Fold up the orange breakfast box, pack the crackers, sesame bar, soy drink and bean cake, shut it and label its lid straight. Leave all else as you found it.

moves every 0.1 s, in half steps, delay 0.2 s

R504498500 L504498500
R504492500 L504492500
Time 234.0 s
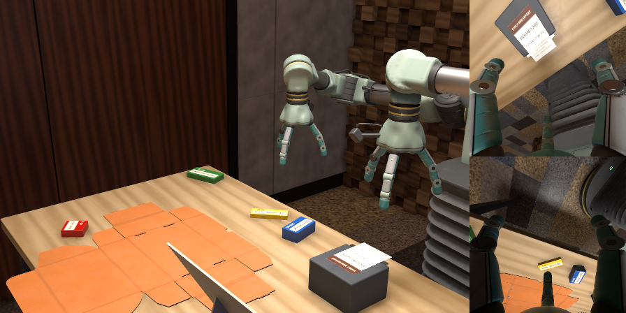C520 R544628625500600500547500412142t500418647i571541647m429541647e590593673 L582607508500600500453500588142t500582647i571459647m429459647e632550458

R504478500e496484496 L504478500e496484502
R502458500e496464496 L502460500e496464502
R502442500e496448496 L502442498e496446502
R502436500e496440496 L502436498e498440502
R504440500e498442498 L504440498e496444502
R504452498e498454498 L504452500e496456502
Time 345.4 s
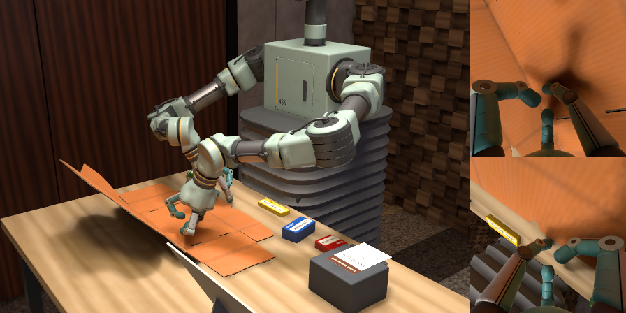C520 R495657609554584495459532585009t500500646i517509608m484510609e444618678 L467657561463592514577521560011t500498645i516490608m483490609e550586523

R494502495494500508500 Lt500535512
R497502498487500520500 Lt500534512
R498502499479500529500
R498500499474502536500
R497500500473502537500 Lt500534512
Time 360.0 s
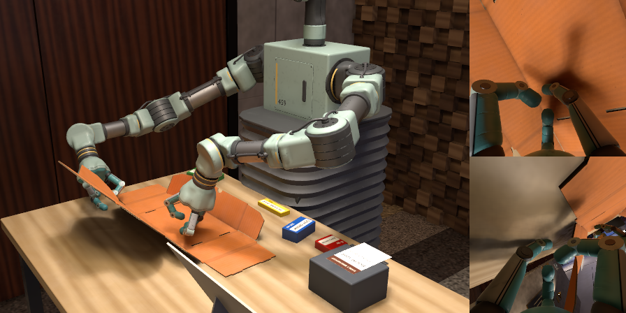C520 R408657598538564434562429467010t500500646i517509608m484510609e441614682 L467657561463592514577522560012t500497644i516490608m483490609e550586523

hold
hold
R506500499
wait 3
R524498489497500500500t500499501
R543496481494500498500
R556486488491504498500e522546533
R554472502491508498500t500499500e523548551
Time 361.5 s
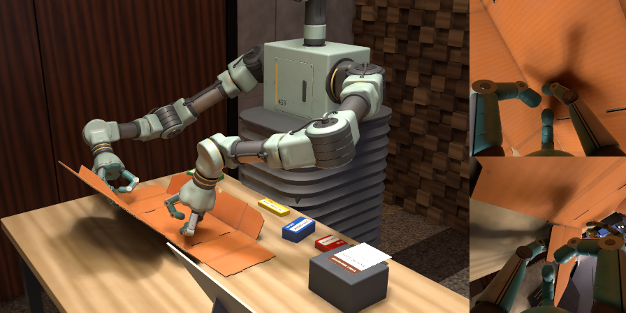C520 R419652598534561429560428467010t500499647i517509608m484510609e445624693 L467657561463592514577522560012t500497644i516490608m483490609e551586523

R571464485506510502500
R569474471508514503500
R568484460510518503500
R561494449512522504500t500503499
R555504441515524504500
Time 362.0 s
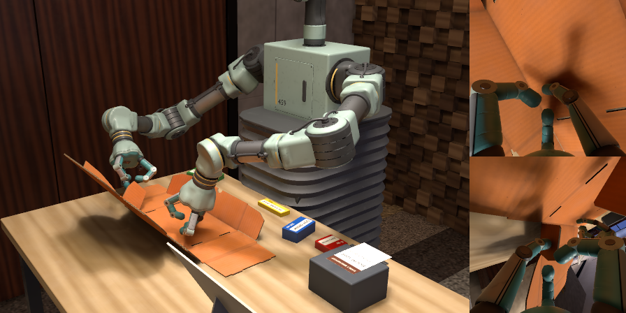C520 R431644597527564428559430460010t500499647i517509608m484510609e447627699 L467657561463592514577522560012t500497644i516490608m483490609e550586523

R543514437513524503500t500502499
R534522435510520503500
R520528442508514503500
R510530449
R502530458t500499500
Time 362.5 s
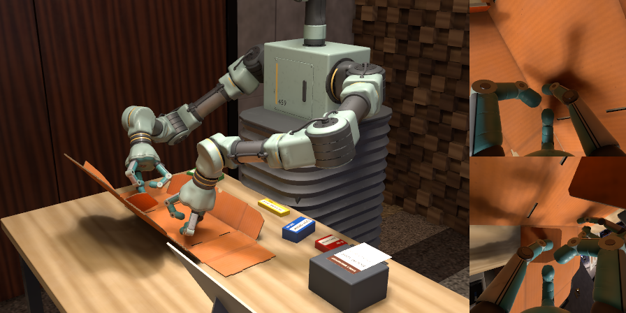C520 R440646587514571431554435445010t500502646i517509608m484510609e449629691 L467657561463592514577522560012t500497644i516490608m483490609e550586523

R497528465t500498501
R496520476500502500500
R497512485
R499504494
R502498501t500499501
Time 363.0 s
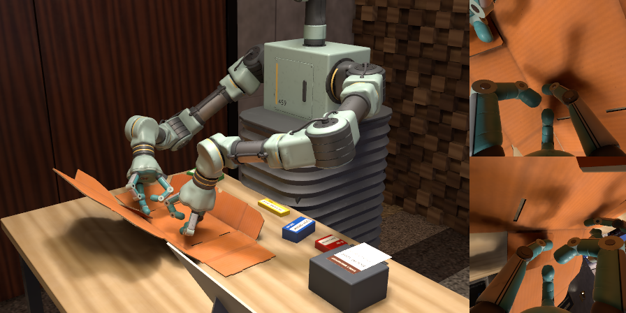C520 R441652579511572431552437443010t500501646i517509608m484510609e451631683 L467657561463592514577522560012t500497644i516490608m483490609e550586523

R505484517t500498501
R507470533500498500500
R500458551498494499500
R491454562494490498500
R476458563488478496500
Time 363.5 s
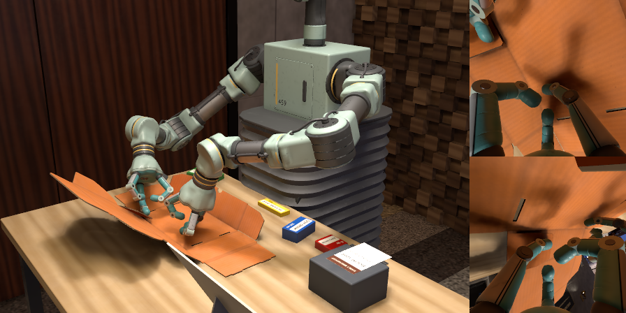C520 R441651579511572431552437442009t500500647i517509608m484510609e451631684 L467657561463592514577522560012t500497644i516490608m483490609e550586523

R463464560484470495500t500501500
R450470557484470495500
R441470555487478497500
R437454560
R440436559496494499500
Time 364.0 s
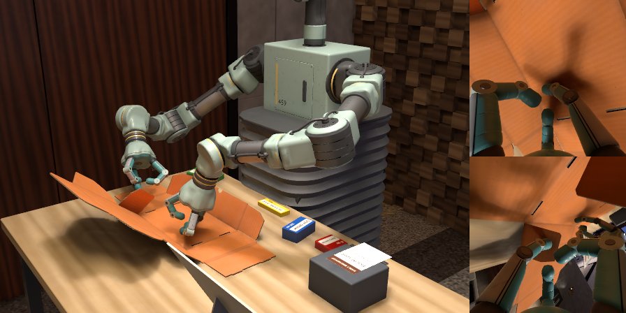C520 R437643591522567429558432454009t500500647i517509608m484510609e448627695 L467657561463592514577522560012t500497644i516490608m483490609e550586523

R457444548
R476464527
hold
hold
hold
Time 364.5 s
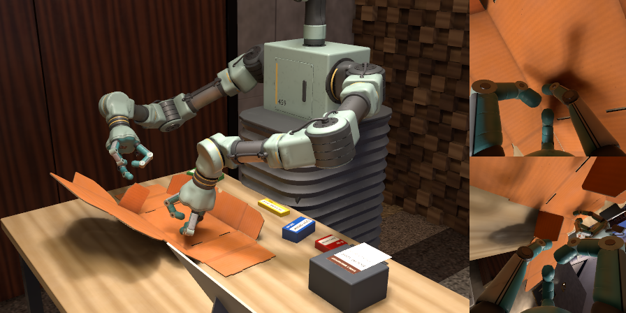C520 R427634601527564428559430460009t500500647i517509608m484510609e444620701 L467657561463592514577522560012t500497644i516490608m483490609e550586523

hold
R522492492510494513500 L512506507
R542486485518486525500 L516482505
R561484475527478534500 L530464498
R571490469531474538500 L551458487501502496500
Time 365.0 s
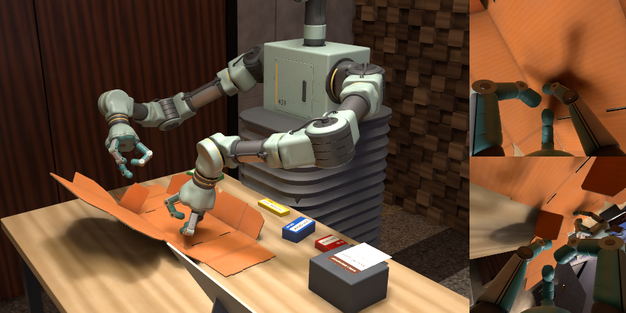C520 R428633601526566430562433459009t500500647i517509608m484510609e443619701 L467656561464592514577521560010t500500646i516490608m483490609e550586523

R573498463531472538500 L581460472t500526505
R572508461530470536500 L605460461500504497500t500507501
R572518458527466534500 L622458459500506497500t500478496
R571526456523464532500 L630456465499506494500t500467492
R566532458520460529500 L635454475501506493500t500477493
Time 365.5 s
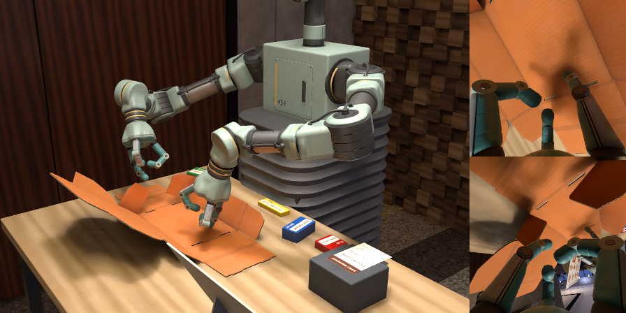C520 R440634595519584448582458462009t500500647i517509608m484510609e438610692 L480649557466593515579519559034t500536657i516490608m483490609e560581519

R562536460520458526500 L635452485502508491500t500484493
R557540464518454525500 L636454493503508490500t500491496
R553540468514452524500 L636460503502510488500
R547538476513450523500e512494440 L631484515503514487500
R542536485508448522500e512498453 L621514525504518485500
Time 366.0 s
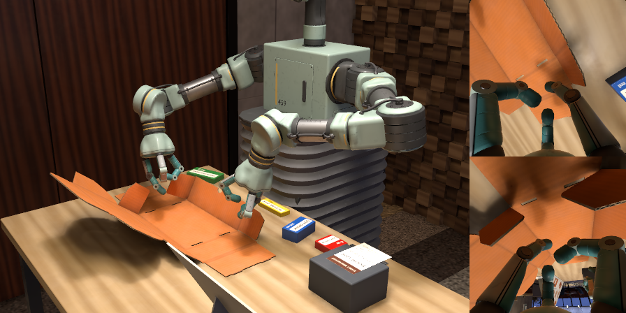C520 R452641587514593465596479482009t500500647i517509608m484510609e438605677 L505640552471594517582515555011t500501647i516490608m483490609e584575514

R535532495507448521500e509494463 L586558527504518485500
R528526500505450519500 L548588523503518487500
R519516502504462514500 L519580518
R510508503
hold
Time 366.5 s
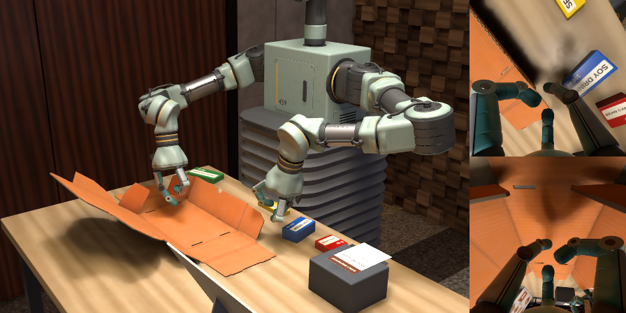C520 R460648585510596475599493515009t500500647i517509608m484510609e439603668 L524648556481596522588507546010t500500647i516490608m483490609e598576515

hold
hold
hold
hold
hold
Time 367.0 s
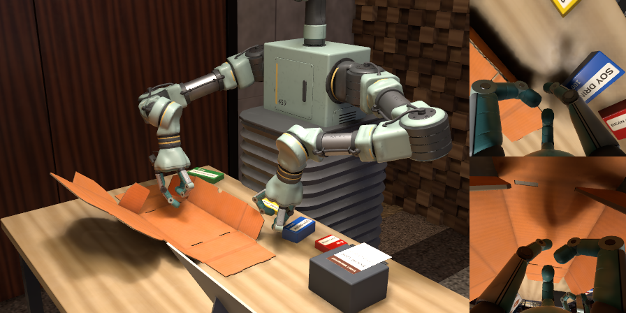C520 R461649585510597477597495522009t500500647i517509608m484510609e439602667 L524652556483596522589506544010t500500647i516490608m483490609e597579515

R499498504
L499498502
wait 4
R498516503
R496532502 L499496504499502502500
R494542501 L491498508500508513500
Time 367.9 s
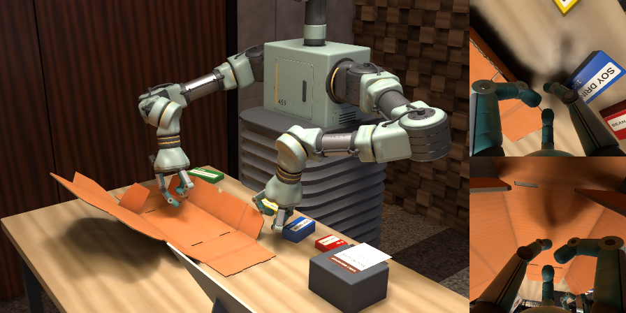C520 R460649585510597477597495522009t500500647i517509608m484510609e439602667 L524652556483596522589506544010t500500647i516490608m483490609e597579515

R497540500 L479502514502516527500
R499536502 L472504516503522538500
R502532501 L468504515505526542500
R500522503 L468500508506530541500
Rt500497501 L470496496509532537500
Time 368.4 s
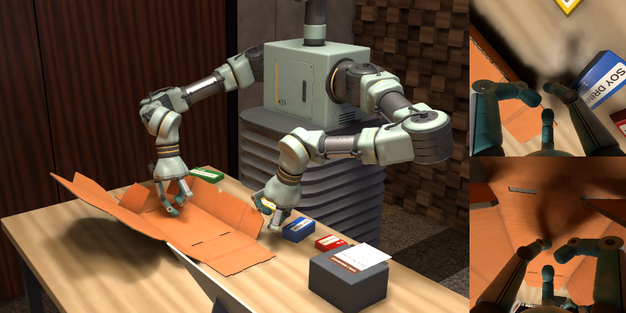C520 R460655585510597477597495522009t500500647i517509608m484510609e440606668 L522653557476594524591513540010t500500647i516491608m483490609e599581515

Rt500496502 L469490481514536534500
Rt500495503 L467484471516538531500
R508516506 L461476466516542528500
Rt500494504 L454472468516544525500
Rt500493504 L444472474515546522500
